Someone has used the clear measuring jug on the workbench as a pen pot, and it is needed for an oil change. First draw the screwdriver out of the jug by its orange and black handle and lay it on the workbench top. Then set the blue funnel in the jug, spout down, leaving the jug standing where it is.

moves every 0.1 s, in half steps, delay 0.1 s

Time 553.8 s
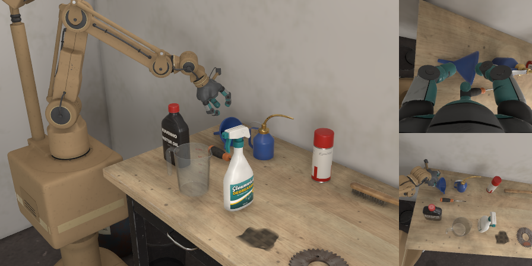C525 R508688700550585515541492409040t500470620i526515620m473515619e385595693

R528496471504436508500
R528506479502440510500
R523514488501450508500
R517516495502460507500
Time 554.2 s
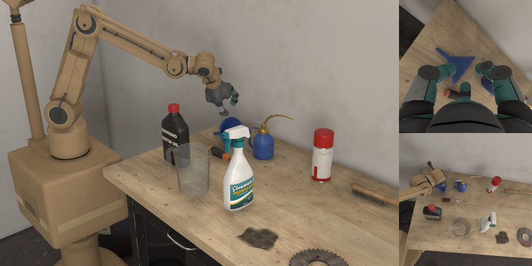C525 R513686694532587536578497437040t500470620i526515620m473515619e397600688

R508514499501470506500
R504510501500480503500
R502506501
hold
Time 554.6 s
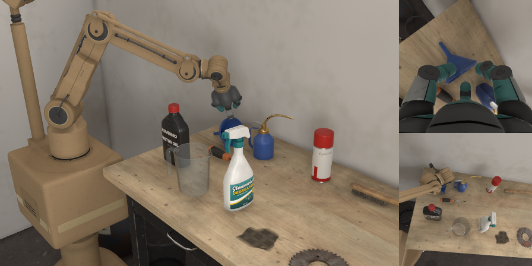C525 R516689694520588543590501457040t500470620i526515620m473515619e406605686

R500500500
hold
Rt500502500i498499500m501499500
R500504503t500505500i495497500m504498500
R501510506t500505500
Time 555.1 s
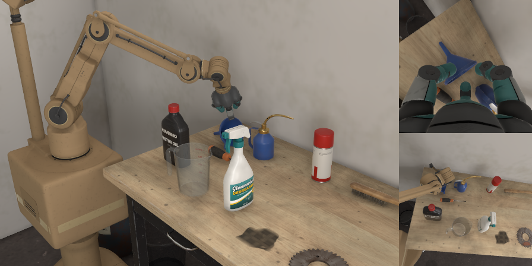C525 R516690694519588543591501458039t500471620i526515620m474515619e406605686

R504516508m504498500
R504524511499498502500t500502499i497498498m502499499
R506532515t500506497i493496496m506496497
R506536518t500501500i499500500m502499500
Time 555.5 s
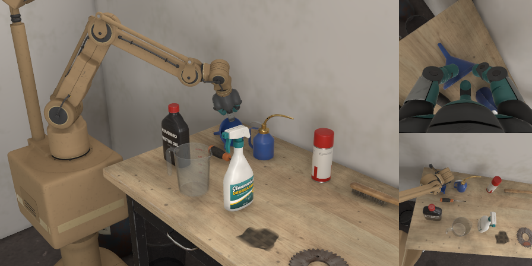C525 R517694696518588543591501458029t500475619i521512619m478513619e408606686

R505534517
R504528514
R502520510
R502512507500498500500t500499500
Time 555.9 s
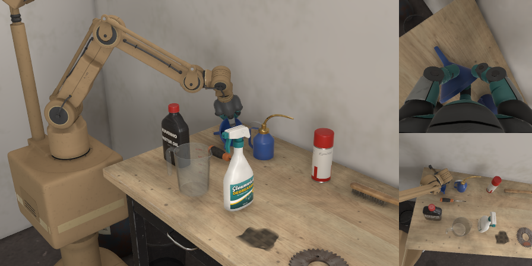C525 R518701699518588543591501458027t500476619i520512619m479512619e412609687

R500504503
hold
Rt500502500i499499500m501499500
Rt500505500i495497503m504497502
Rm505497503
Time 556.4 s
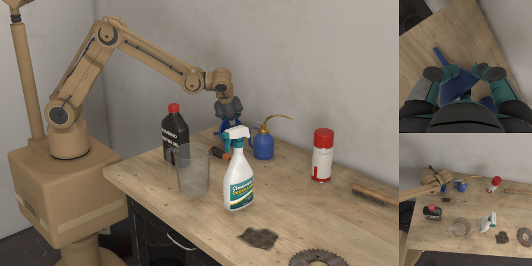C525 R518702700518588543591501459027t500477620i520512620m479512620e413609687

Rt500505500i493496501m506496502
Rt500505500i493496498m507496499
Rt500505500
Rt500505500
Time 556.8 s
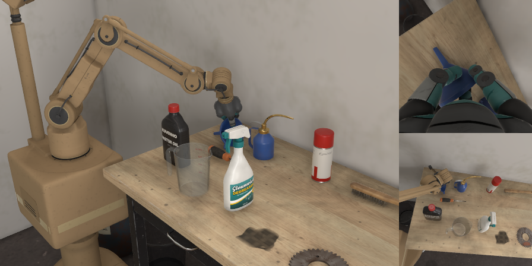C525 R518702700518588543591501459014t500483620i514508622m485509622e413609687

Rt500506500i498499499
Rt500505500
Rt500506498m498501501
Rt500505497
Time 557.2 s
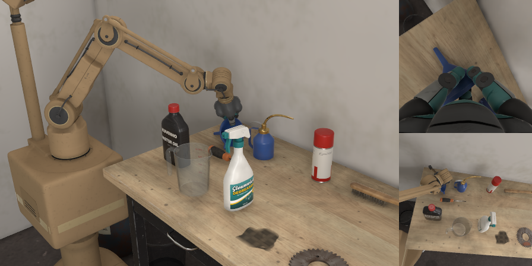C525 R518702700518588543591501459007t500488621i512507621m487508622e413609687

Rt500501499
Rt500503498i497498498m506496496
Rt500508495i491495493m512493491
Rt500512492i486492489m517490487
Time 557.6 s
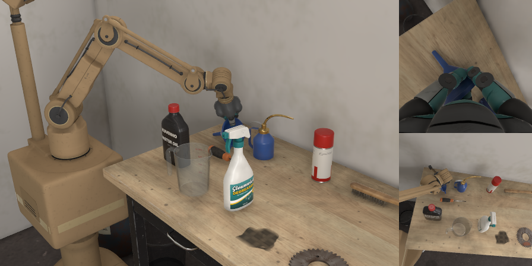C525 R518702700518588543591501459006t500491619i512507621m486508622e413609687

Rm515491489
hold
hold
R500494500
R498486499
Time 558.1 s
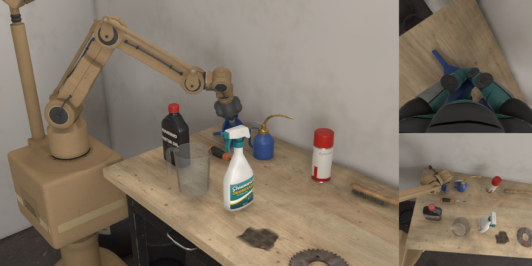C525 R518702700518588543591501459001t500493618i510506620m488507621e413609687

R495474493500500497500
R490464484499498494500
R483452471499494489500
R475444457498492483500
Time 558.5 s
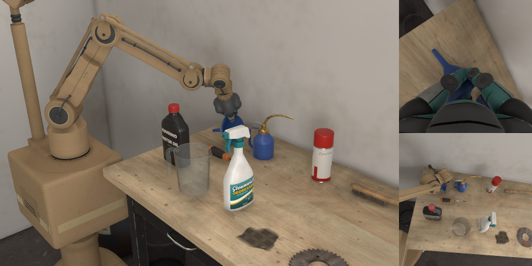C525 R517697698519588543591499460001t500493618i510506620m488507621e410607687

R466438440496490479500
R461434427494490475500
R457434419490488471500
R454434414487488472500
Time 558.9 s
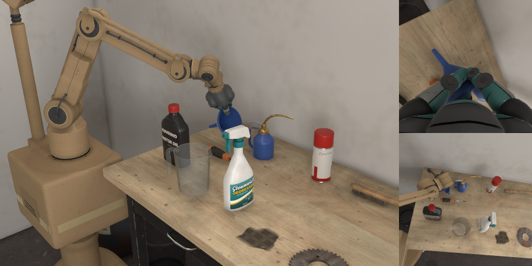C525 R511685686529586542593485466001t500493618i510506620m488507621e397600685

R452434410485490470500
R453434411483490471500
R451436411478490470500
R451438411475490470500
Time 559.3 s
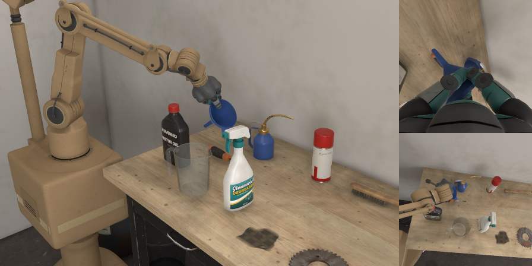C525 R501671668544582537590462477001t500493618i510506620m488507621e381595685

R448442412474492471500
R445446412474492471500
R442454410473492473500
R440462405473494473500
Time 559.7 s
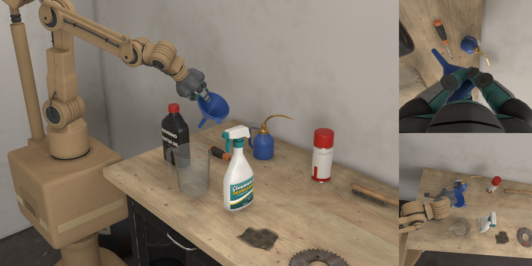C525 R490658649559576526580441492001t500493618i510506620m488507621e367592688

R442474410473494476500
R446486418474494479500
R454496430475496480500
R464502443478498482500
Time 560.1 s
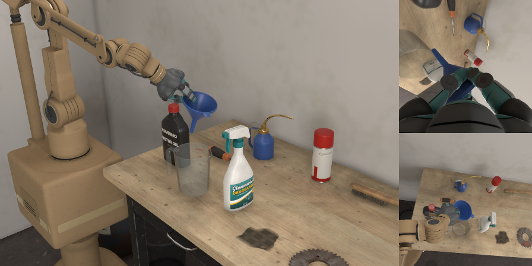C525 R478652630571569515568427508001t500493618i510506620m488507621e360592692

R476508463483500489500
R485508477489500494500
R493506489494500498500
R498502496
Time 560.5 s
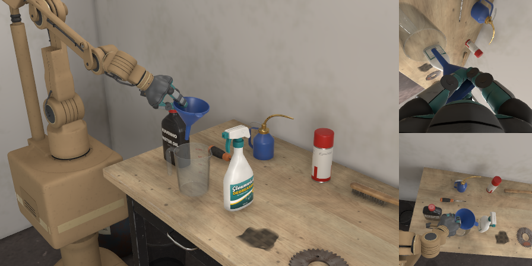C525 R472653621577563508561423518001t500493618i510506620m488507621e359592693

hold
hold
R500506500
R500516500500502500500
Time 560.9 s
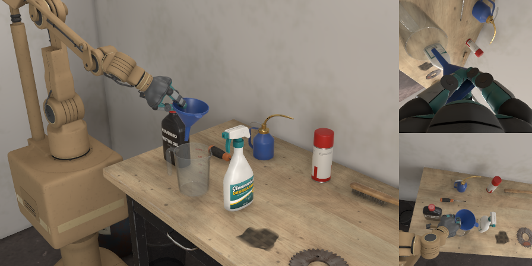C525 R472654621577563507561423519001t500493618i510506620m488507621e359592693

R502532501502502501500
R502544501503504503500
R503556500506504502500
R502566501506504502500
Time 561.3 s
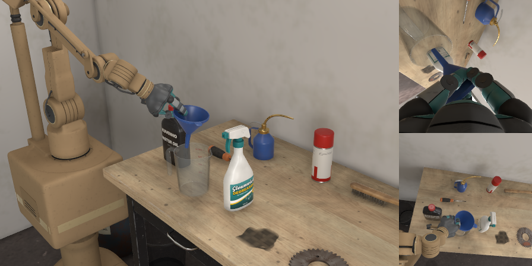C525 R472661621577563507562423517001t500493618i510506620m488507621e360592692

R502566501505504504500
R502562501503504505500
R502552501
R502542501502502501500
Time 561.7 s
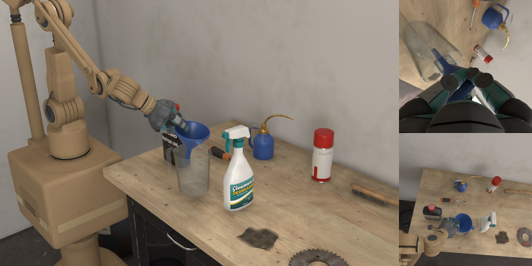C525 R472675621576565507564424512001t500493618i510506620m488507621e366592686

R500530500
R500522500
R500514500
R500508500
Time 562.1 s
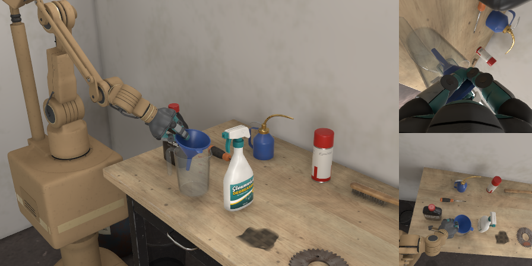C525 R473681621576565507564424511001t500493618i510506620m488507621e369593683

hold
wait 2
Rt500505497i494496496m507495495
Rt500499500i499500500m501500500
Ri501500499m499500499
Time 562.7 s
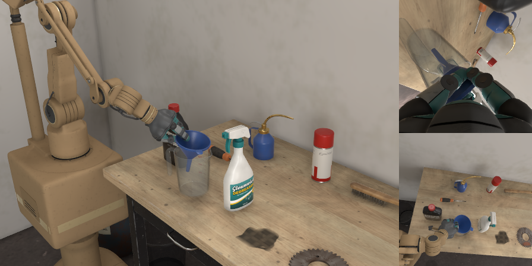C525 R473682621576565507564424511001t500492618i510506620m488507621e370593682

Ri503502498m499501496
Rt500499499i503502496m497502497
Rm498501497
Rt500496499i503502498m497502497
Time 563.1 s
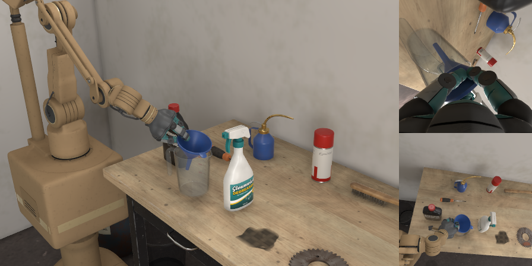C525 R473682621576565507564424511006t500491618i512507618m485509620e370593682

Rt500496500i502501500
Rt500498500i501500500m498501499
Ri499499500m500500501
Ri497498502
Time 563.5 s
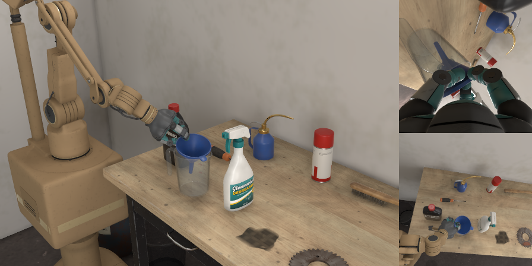C525 R473682621576565507564424512011t500488617i514508616m483510617e370593682

R499498502
R497496500i497498502m501499500
R497494500
R493492499t500496501i503502498m498501500
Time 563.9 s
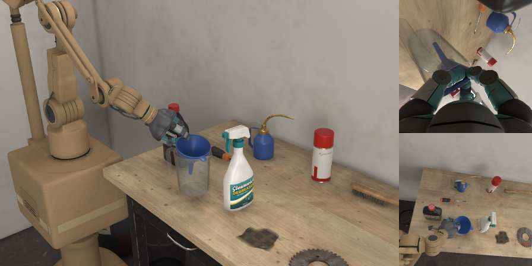C525 R472682621576565507564424512010t500488618i512507619m483510618e369593682

R488488498t500491502i506503499m497502501
R483484499t500491502i507504500m496502501
R480482499i506504502
R478480498t500496500i505503501
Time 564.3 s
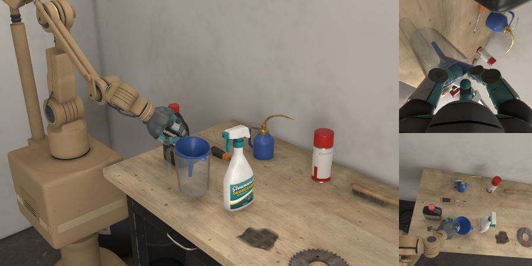C525 R470679621576565507564424512018t500481619i515508618m481511619e367592684

R478474498t500494500i507504501m495503500
R476462498t500491500i509505500m493504500
R471446497t500489500i510506500m490505500
R470432496t500489500i511506501m489506501
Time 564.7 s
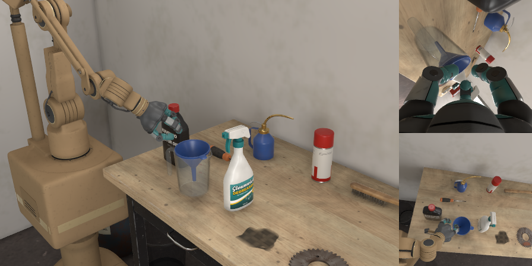C525 R466675620576565507564424512028t500475619i520512619m478513619e363592689

R468426498t500489500i511507501m489506501
R468426498t500489500i511507500m489506500
R471428497t500488500i511507500m489506500
R476438498t500488500i511507500m489506500
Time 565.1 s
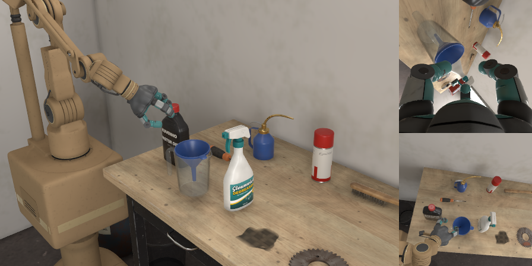C525 R459661620575565507564424512055t500462619i532518620m467519620e355592698

R483456499t500488500i511506500m489506500
R491474498t500488500i511506500m489507500
Rt500489500i511506500m489507500
R500498500t500489500i511507500m489506500
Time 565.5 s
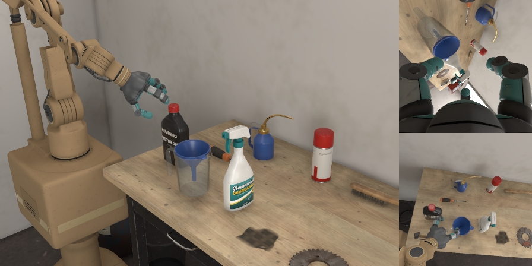C525 R455649619576565507564424512087t500446620i545526620m453527620e352592703

Rt500489500i511506500m489506500
Rt500488500i511506500m489506500
Rt500488500i511506500m489506500
Rt500489499i511506499m490506499
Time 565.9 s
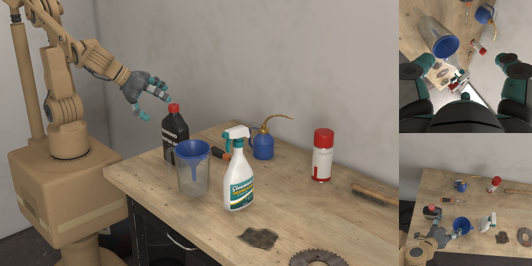C525 R455648620576565507564424512112t500434620i557533620m442534620e352592703

Rt500492500
Rt500495500
Ri502501500
hold
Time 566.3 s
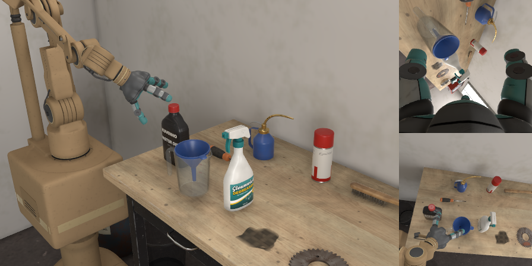C525 R455649619576565507564424512133t500420620i569540619m430540619e352592703

hold
hold
hold
hold
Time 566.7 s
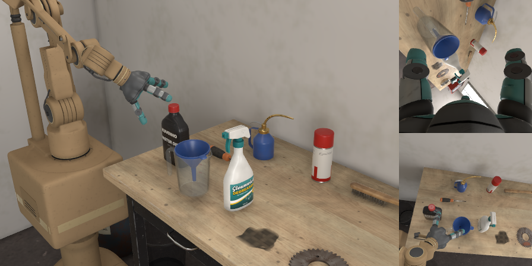C525 R455649619576565507564424512133t500419620i570540619m430540619e352592703

hold
hold
hold
hold
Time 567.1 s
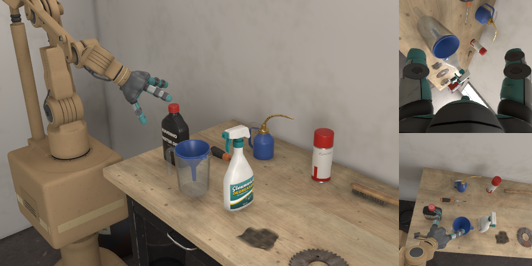C525 R455649619576565507564424512133t500419620i570540619m430540619e352592703

done
